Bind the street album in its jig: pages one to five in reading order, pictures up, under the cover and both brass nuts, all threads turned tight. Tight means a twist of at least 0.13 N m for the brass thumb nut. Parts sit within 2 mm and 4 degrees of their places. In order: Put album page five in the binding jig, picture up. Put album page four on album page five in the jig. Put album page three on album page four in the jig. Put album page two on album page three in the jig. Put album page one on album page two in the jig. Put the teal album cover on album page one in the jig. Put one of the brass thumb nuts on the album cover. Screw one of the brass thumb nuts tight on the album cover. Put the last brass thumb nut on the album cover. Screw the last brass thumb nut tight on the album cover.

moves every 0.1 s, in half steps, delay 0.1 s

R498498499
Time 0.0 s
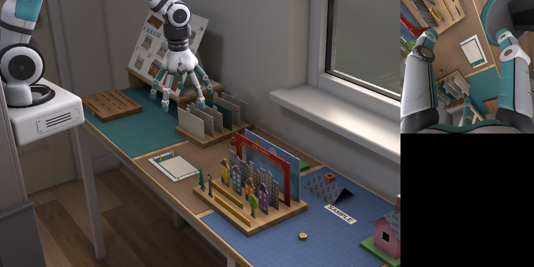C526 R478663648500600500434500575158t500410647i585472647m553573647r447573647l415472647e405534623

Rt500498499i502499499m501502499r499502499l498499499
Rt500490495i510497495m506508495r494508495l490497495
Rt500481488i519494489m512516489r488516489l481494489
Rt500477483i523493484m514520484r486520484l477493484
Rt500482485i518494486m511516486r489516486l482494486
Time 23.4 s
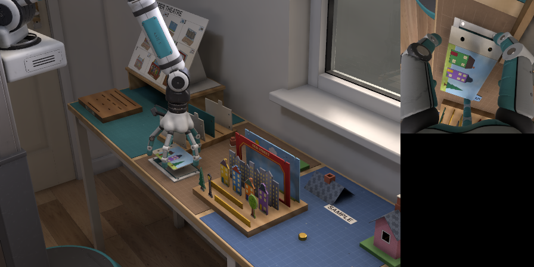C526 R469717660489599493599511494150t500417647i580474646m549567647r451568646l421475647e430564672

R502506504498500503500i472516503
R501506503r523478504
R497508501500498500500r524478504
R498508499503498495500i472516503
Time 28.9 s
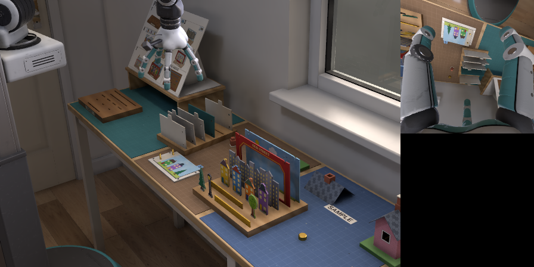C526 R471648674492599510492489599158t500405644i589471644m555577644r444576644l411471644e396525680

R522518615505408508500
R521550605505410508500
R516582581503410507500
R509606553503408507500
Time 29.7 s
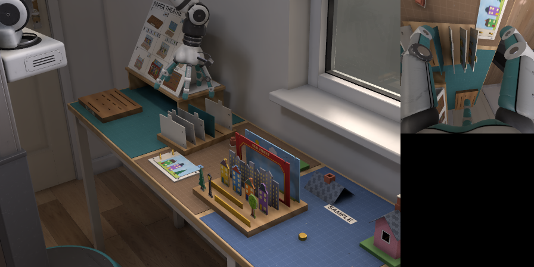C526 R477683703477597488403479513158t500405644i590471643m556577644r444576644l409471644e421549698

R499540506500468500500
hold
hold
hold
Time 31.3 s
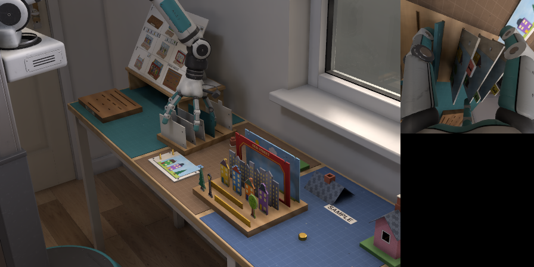C526 R478708704479597485402479500158t500409645i589471644m553573646r447573645l414472646e431566702

Rt500503502i496501502m496495503r502496503l507502503
Rt500499500i499500501m498497502r502496502l499500500
Rt500503502i496501502m496495501r505494502l501501501
Rt500505501i494502502r503496500l503501500
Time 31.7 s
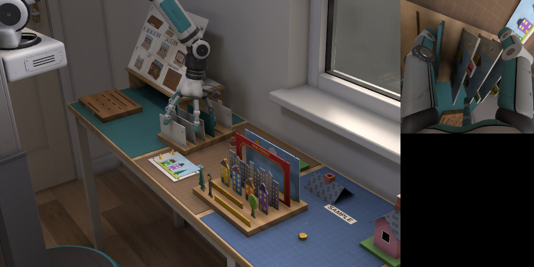C526 R478708704479597485402479500158t500408646i588471645m551571647r448571647l415472647e430566702

Rt500505501i494502501m498497499r502497499
Rt500504500r499502500l504501500
Rt500504500i501500500r499502500l503501500
Rt500503500i499501501r501499501l501500500
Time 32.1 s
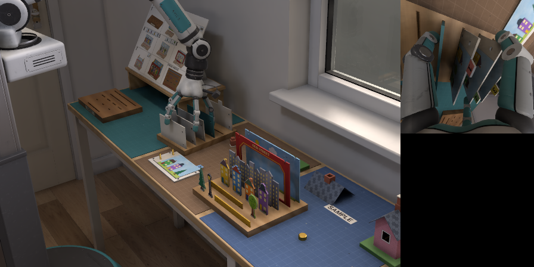C526 R478708704479597485402479500154t500414647i583473646m549567647r449570646l419474647e430566702

Rt500502501i493502502m496495502r506492502l505502501
Rt500504501i488504502m494492502r508489502l508503502
Ri489504502m494492502
Rt500503501r507492502
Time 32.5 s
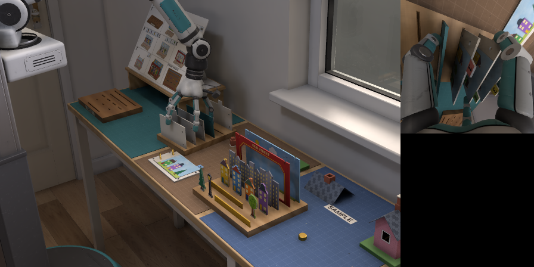C526 R478708704479597485402479500145t500418648i581472647m545562648r449567647l423475648e430566702

Rt500501501
R497492498i492505503r508494503l504501501
R497486498t500499500i493504502m501501500r507495502l502501501
R497488498i495504502m502503499r506496502l500501500
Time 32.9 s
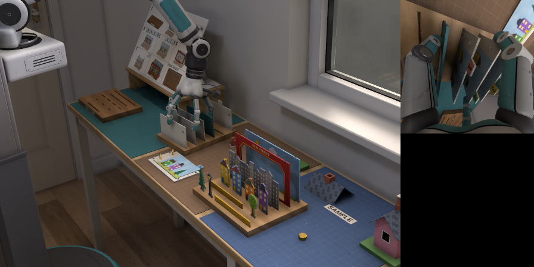C526 R478707704479597485402479500143t500419648i581472646m543559649r449567647l425474648e430565702

Rt500498499r505497501l498501499
Ri496503501m502503499
Ri496503501r504497501l499501500
R497496501t500498499i497502501m502503499r503497501l499500500
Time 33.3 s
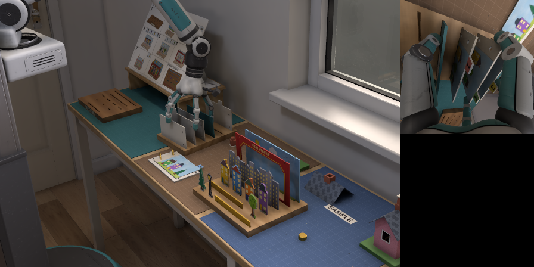C526 R478707704479597485402479500147t500417647i581472646m545562648r450568646l422474647e430565701

R497484501i498502501r503498501l499500500
R498468499t500499500
R498442499t500502500i497502501m503504500r502499501
R498418499i496503501m503503500
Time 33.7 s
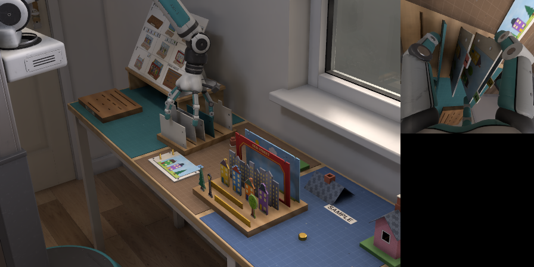C526 R477700704479597485402479500150t500416647i582472646m547565647r449568646l422474647e427559701

R498404499i495503501r503498501
R498400499i495503501
R498402499i495503501r504497501
R497404498499502502500i495503501r505497501l500500499
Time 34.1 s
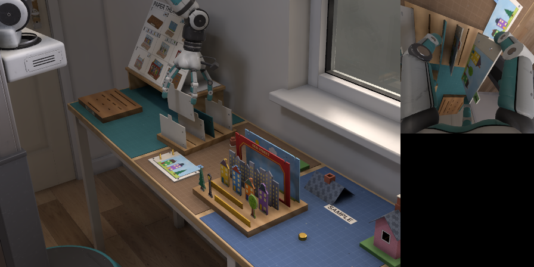C526 R478681704480597485402480500151t500417647i581473646m549567647r449569646l422474647e421549700

R488426478499528502500i494503501r505496501
R474452448499562502500r506496502
R465476428500580504500i494504502r506495502
R459490422500584504500
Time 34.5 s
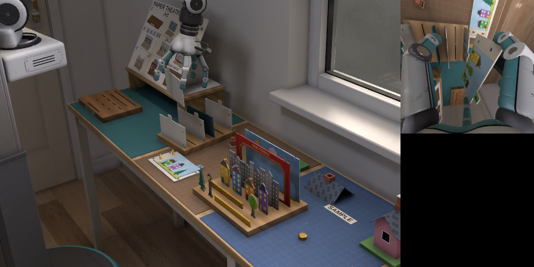C526 R472667695474596494410478537151t500417647i580473646m549567647r450569646l422474646e413538692

R457498421500582504500i494504502r506494502
R457498421500582504500i493504502r507493502
R457498421501582503500i493505502
R457498421501582503500i492505502
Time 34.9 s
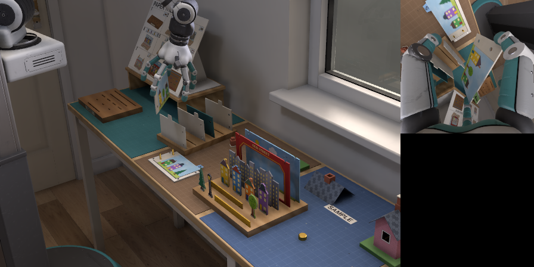C526 R463667678473596512451476584151t500417647i581473646m549567647r450569646l422474646e409534679

R457498421501582503500i492505503r507493503
R454498422502580504500i491505503r508493503
R454498422503580502500r508492503
R456498423502582501500i490506503
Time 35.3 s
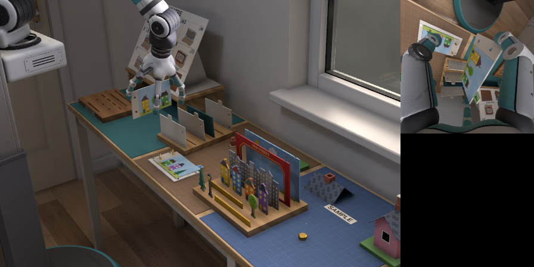C526 R454667661484595528510473596151t500417647i581473646m549567647r450568646l422474646e401531667

R455502425502582501500
R454508426502580501500r509492503
R456524430502580501500i489506503
R460538435502582501500
